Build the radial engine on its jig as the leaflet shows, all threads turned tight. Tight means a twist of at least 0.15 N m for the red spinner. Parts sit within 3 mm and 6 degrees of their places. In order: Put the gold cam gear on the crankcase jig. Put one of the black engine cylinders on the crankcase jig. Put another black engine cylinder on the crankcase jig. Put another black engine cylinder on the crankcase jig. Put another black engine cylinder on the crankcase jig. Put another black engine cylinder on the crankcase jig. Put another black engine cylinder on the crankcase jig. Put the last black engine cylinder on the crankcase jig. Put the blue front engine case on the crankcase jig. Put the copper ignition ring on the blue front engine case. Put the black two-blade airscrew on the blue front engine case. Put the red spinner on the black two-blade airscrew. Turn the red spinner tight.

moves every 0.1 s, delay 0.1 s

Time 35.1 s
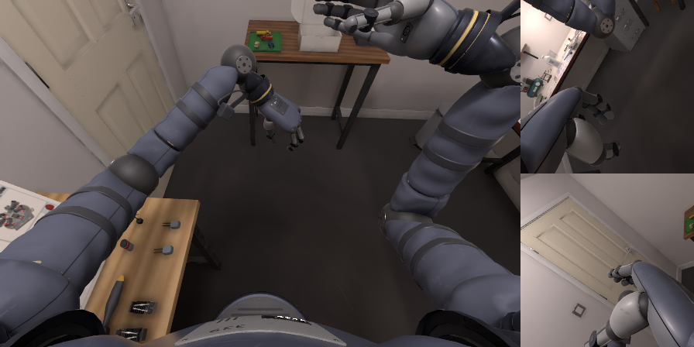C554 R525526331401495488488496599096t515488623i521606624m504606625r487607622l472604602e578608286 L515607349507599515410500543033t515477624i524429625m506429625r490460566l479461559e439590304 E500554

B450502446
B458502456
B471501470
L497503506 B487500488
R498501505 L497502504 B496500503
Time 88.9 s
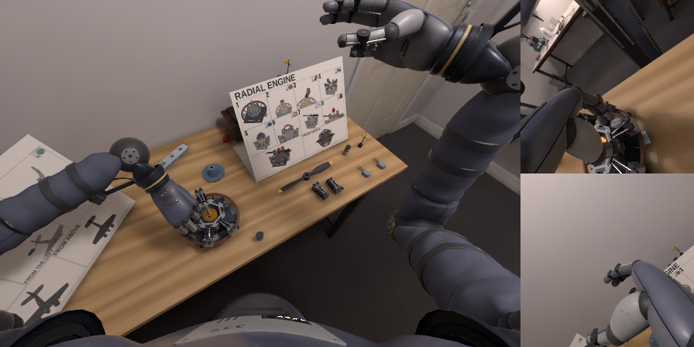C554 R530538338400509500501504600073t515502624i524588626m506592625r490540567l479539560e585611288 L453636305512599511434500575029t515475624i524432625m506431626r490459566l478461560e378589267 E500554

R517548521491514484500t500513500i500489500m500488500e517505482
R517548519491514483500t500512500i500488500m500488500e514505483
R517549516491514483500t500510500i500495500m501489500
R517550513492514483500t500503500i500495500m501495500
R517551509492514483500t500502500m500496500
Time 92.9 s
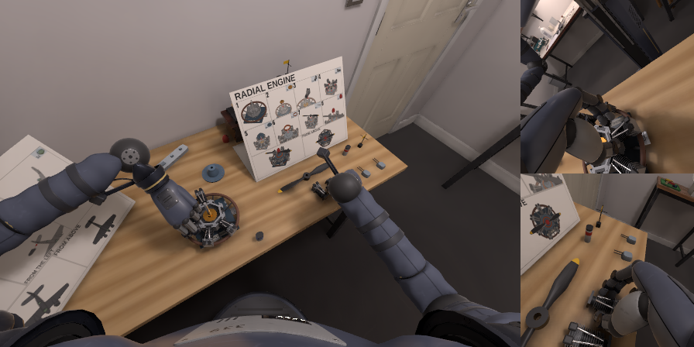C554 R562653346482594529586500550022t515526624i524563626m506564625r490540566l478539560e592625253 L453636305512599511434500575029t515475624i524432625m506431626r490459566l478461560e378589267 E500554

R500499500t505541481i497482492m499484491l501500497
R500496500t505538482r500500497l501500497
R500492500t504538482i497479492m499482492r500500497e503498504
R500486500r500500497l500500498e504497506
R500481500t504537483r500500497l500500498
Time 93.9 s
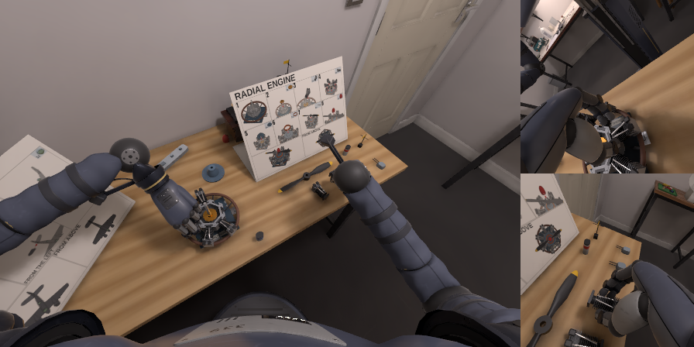C554 R562642346482594529586500550019t515529624i523564625m507564625r490541558l479540552e593624257 L453636305512599511434500575029t515475624i524432625m506431626r490459566l478461560e378589267 E500554

Rt502525490r499501499
R497499499500499500500t502524492i498487496m499489496l500501499
R485496495500493500500i498488496r499501499
R471493491500486501500t502525491m499489495r500501499
R457490487500480501500i498487496e499499502
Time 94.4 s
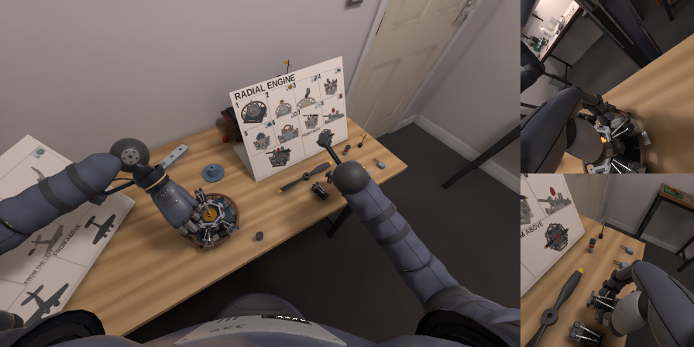C554 R555640344479594527580501559020t515529624i524563625m506564625r490542556l478542551e593624256 L453636305512599511434500575029t515475624i524432625m506431626r490459566l478461560e377589267 E500554

R448488485500476501500e498499506
R445488484500475502500t503527490m499487495r500501499e494501508
R444489483500474502500t503528489i498485495e491502510
R444490483500473502500e489501512
R444492484500473502500e486500514
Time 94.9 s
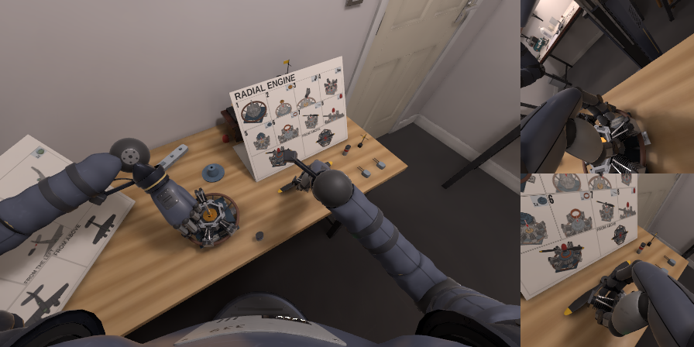C554 R525634334467593514544502590019t515529624i523563625m506564625r490543556l478542551e589624261 L453636305512599511434500575029t515475624i524432625m506431626r490459566l478461560e378589267 E500554

R443494484500474502500i498486495e483500515
R443496484499474502500e481500516
R443498484499474502500t503527490m500488495e480500517
R443500484500474502500
R446502485500475502500
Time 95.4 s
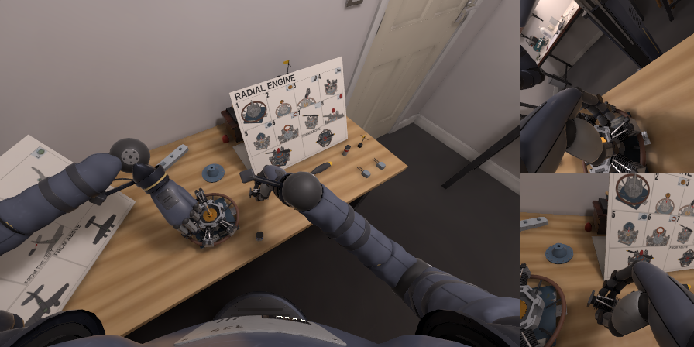C554 R493632325462593496496503600019t515529624i523563625m506564625r490543556l478542551e578624270 L453636305512599511434500575029t515475624i524432625m506431626r490459566l478461560e378589267 E500554

R452505487500478502500
R468511491500485501500
R484515495500492501500t503526491i498487496
R495511498
hold
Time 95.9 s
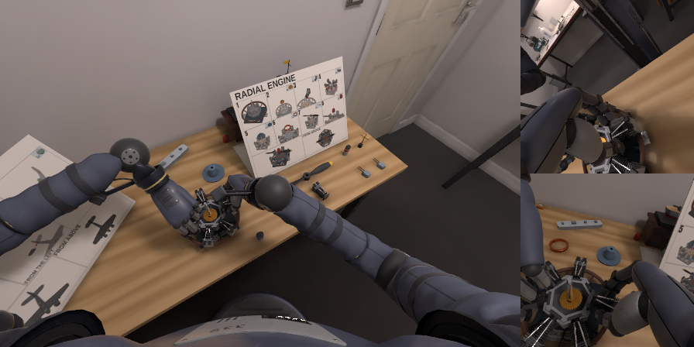C554 R478637320463592486471503596020t515529624i523563625m506564625r490543556l478542551e572625273 L453636305512599511434500575029t515475624i524432625m506431626r490459566l478461560e378589267 E500554

R501501501
Rt502525491m499489495 L500500500
Rt502524491
R500500500i499488496
R500500499501500499500
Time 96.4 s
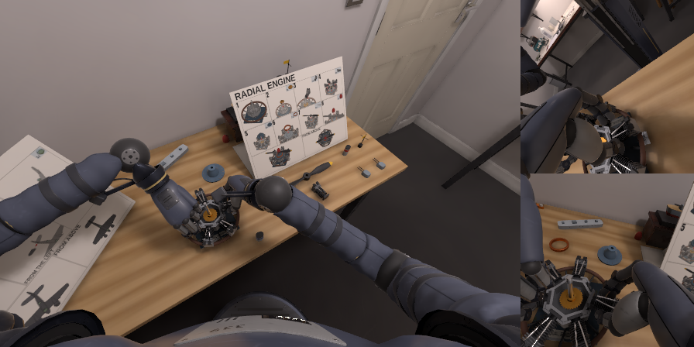C554 R478638320463592486472503596020t515529624i523563625m506564625r490543556l478542551e572625273 L453636305512599511434500575029t515475624i524432625m506431626r490459566l478461560e378589267 E500554

R499500499501500497500
R499501500501500496500t503525490i498487495
R499504500
R500506499
R500506499t503528489i498486495m500487495
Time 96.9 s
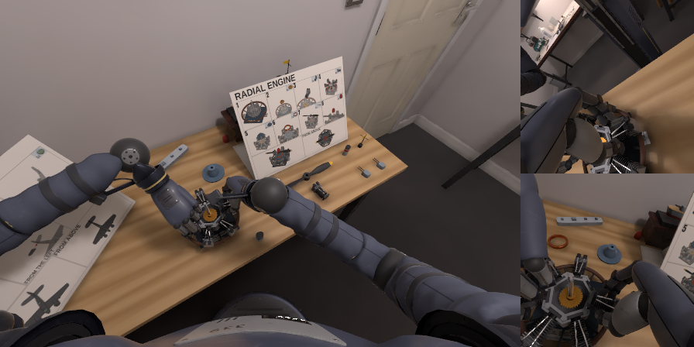C554 R478639320467594488472503596020t515529624i523563625m506563625r490543556l478542551e571625273 L453636305512599511434500575029t515475624i524432625m506431626r490459566l478461560e378589267 E500554

R500505500t503531488i498484495m500486494
R500502500t503532487i498484494
hold
Rt504530488
Rt504529488i498485495m499487494
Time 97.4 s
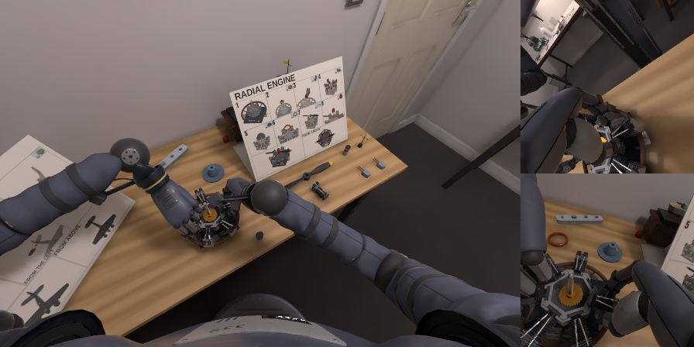C554 R478641320467594488472503596019t515529624i523563625m507563625r490543556l478542551e571625272 L453636305512599511434500575029t515475624i524432625m506431626r490459566l478461560e378589267 E500554

R500503500
R500508500501500499500t503528489i498486495
R500510500
R500508499i498486495m499488495
R500505499t501514496i499493498m499494498
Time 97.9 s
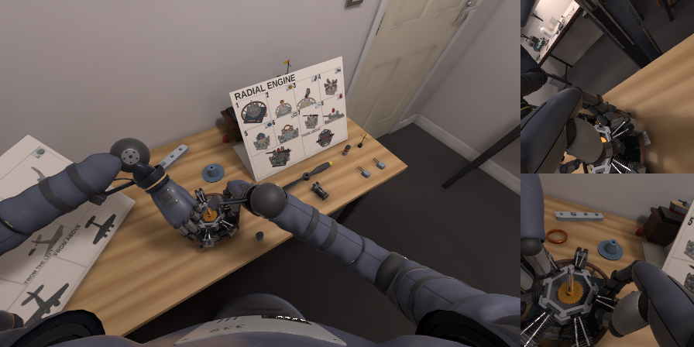C554 R478644320468594489472502596019t515529624i523563625m507563625r490543556l478542551e571626271 L453636305512599511434500575029t515475624i524432625m506431626r490459566l478461560e378589267 E500554

Rt501500500i501500500m500499500
Rt500498500i500501500m500501500
Rt500498500i500503500m501503500
Rt500497500i499504500m500504500
hold
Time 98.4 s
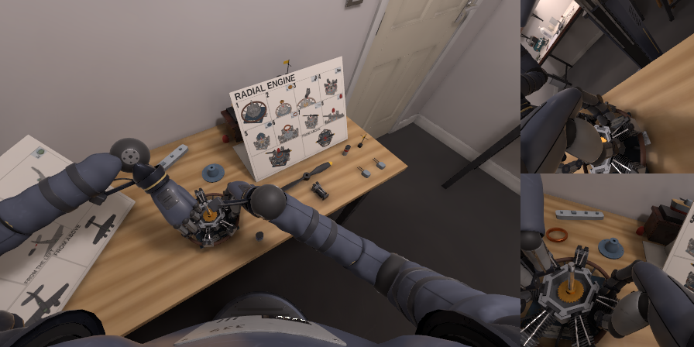C554 R478645320468594488472502596026t515526624i523566625m507567625r490543556l478542551e571626271 L453636305512599511434500575029t515475624i524432625m506431626r490459566l478461560e378589267 E500554

Ri500502500r500499501l500500501
Rr500498504l500498504
R500496500t500501500r500497505l500499503e500497505
R500489500r500499506l501498505
R500483501l501500503
R500480501r500500502l500500503
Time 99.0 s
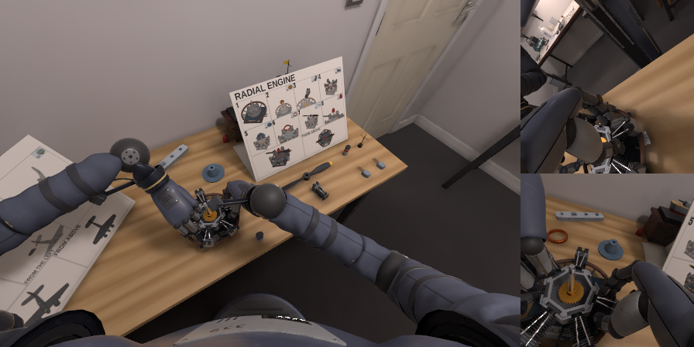C554 R478640320467594489472502596028t515525624i523568625m507568625r490541562l478540556e571625273 L453636305512599511434500575029t515475624i524432625m506431626r490459566l478461560e378589267 E500554

R500483500r500500502l500500502
Rr500500502
Rr500500502
Rr500500502l501500501
hold
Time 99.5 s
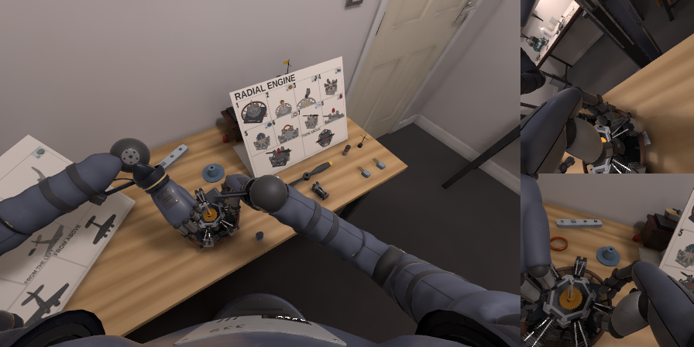C554 R478636320468594489472502596028t515525624i523568625m507568625r490540565l478540558e570624275 L453636305512599511434500575029t515475624i524432625m506431626r490459566l478461560e378589267 E500554

R506499502500496499500t500498500i500502500m500502500
R516498506501488499500l500499501
R526497510502479499500
R534497513502473499500
R539496515502470499500
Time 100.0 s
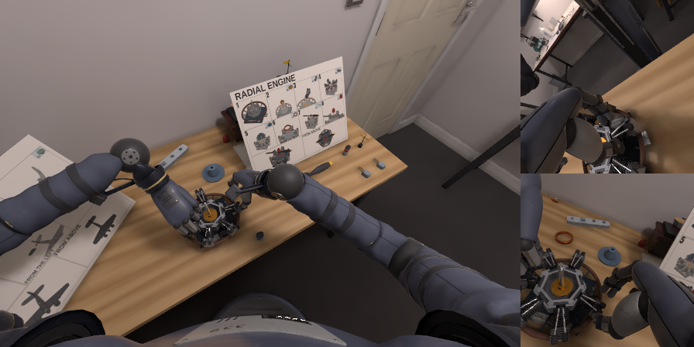C554 R488635323474595482446501584032t515523624i523570625m507570625r490540566l479539560e583617280 L453636305512599511434500575029t515475624i524432625m506431626r490459566l478461560e378589267 E500554

R540496515502469499500
R539497515502469499500
R539498515502469499500
R539499514502469500500
R539500514502469500500
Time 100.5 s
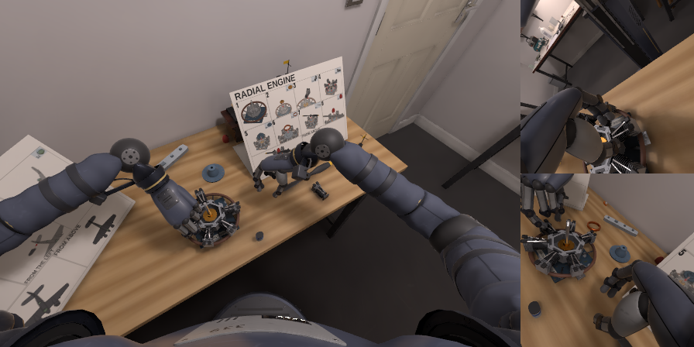C554 R510634331489596476408500540032t515523624i523570625m507570625r490540566l479539560e599603286 L453636305512599511434500575029t515475624i524432625m506431626r490459566l478461560e378589267 E500554

R539502514503468500500
R538503514503468500500
R538505513503469500500
R538507513503469500500
R539508513503469500500
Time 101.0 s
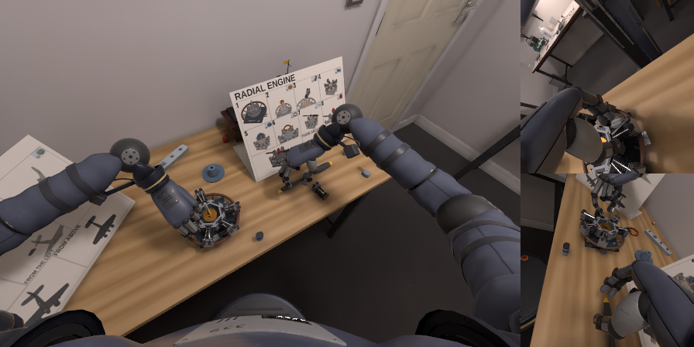C554 R532637339503598479402499482032t515523624i523570625m507570625r490540566l479539560e598596293 L453636305512599511434500575029t515475624i524432625m506431626r490459566l478461560e378589267 E500554

R539508513503469500500
R533511511503473500500
R523515508502480500500
R513513504501488500500
R505507502501495499500
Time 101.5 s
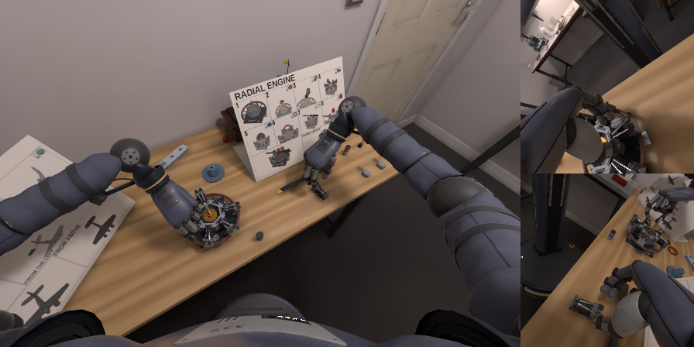C554 R547643344509598485418499443032t515523624i523570625m507570625r490540566l479539560e594592298 L453636305512599511434500575029t515475624i524432625m506431626r490459566l478461560e378589267 E500554

hold
R500500500
hold
R502503497
R504510491
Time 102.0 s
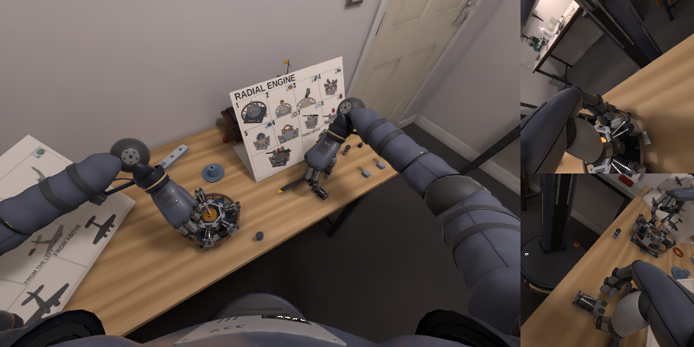C554 R548644344510598486419500442032t515523624i523570625m507570625r490540566l479539560e594592298 L453636305512599511434500575029t515475624i524432625m506431626r490459566l478461560e378589267 E500554

R505516489
R504517490
R502515494
R501513497
R500509499
